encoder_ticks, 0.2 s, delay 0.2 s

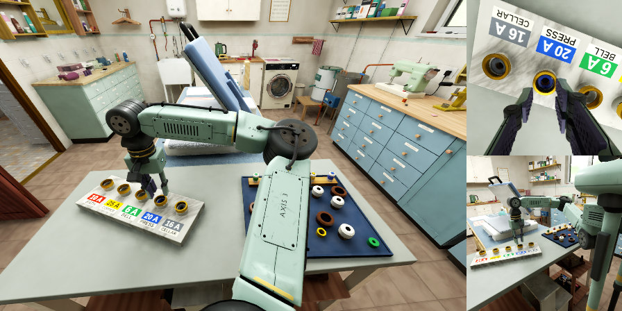R joints 27 108 -78 109 111 -95 86, 606 233 94, 0 0 -100, 0 100 0, 30. Torso joints 580. Base. Camera 243 -1 503, 80 -1 -60, -1 -100 0
2351,3278,1161,3293,3310,970,3022,30,580,0,0,2048

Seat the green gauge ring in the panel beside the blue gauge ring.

2511,3275,1242,3385,3352,935,2976,39,580,0,0,2048
